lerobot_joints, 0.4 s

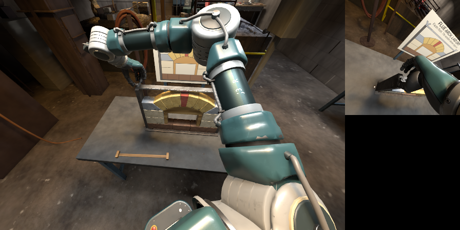R joints 116 22 -115 79 80 -89 103, 652 -112 364, 0 0 -100, 65 -76 0, 32, tips 13 30 124, 21 78 126, 4 78 125, -13 65 121, -28 81 110. Torso joints 682. Base. Camera 124 -40 681, 58 -32 -75, -48 -88 0
{"j1.pos": 116.3, "j2.pos": 21.8, "j3.pos": -114.6, "j4.pos": 79.5, "j5.pos": 80.3, "j6.pos": -89.3, "j7.pos": 103.3, "grip.pos": 34, "thumb_x.pos": 12.7, "thumb_y.pos": 30.5, "thumb_z.pos": 124.4, "index_x.pos": 21.0, "index_y.pos": 77.8, "index_z.pos": 125.5, "middle_x.pos": 3.7, "middle_y.pos": 77.7, "middle_z.pos": 125.0, "ring_x.pos": -12.8, "ring_y.pos": 64.8, "ring_z.pos": 121.2, "little_x.pos": -28.4, "little_y.pos": 80.8, "little_z.pos": 109.8, "t1.pos": 682.5, "forward.pos": 0.0, "left.pos": 0.0, "turn_left.pos": 0.0}

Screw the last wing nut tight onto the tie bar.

{"j1.pos": 119.1, "j2.pos": 29.2, "j3.pos": -112.1, "j4.pos": 85.8, "j5.pos": 78.6, "j6.pos": -83.7, "j7.pos": 89.3, "grip.pos": 38, "thumb_x.pos": 14.7, "thumb_y.pos": 22.2, "thumb_z.pos": 124.4, "index_x.pos": 21.0, "index_y.pos": 73.3, "index_z.pos": 125.6, "middle_x.pos": 3.7, "middle_y.pos": 73.7, "middle_z.pos": 125.0, "ring_x.pos": -13.2, "ring_y.pos": 71.3, "ring_z.pos": 121.6, "little_x.pos": -27.5, "little_y.pos": 77.2, "little_z.pos": 109.3, "t1.pos": 682.5, "forward.pos": 0.1, "left.pos": 0.1, "turn_left.pos": 0.0}
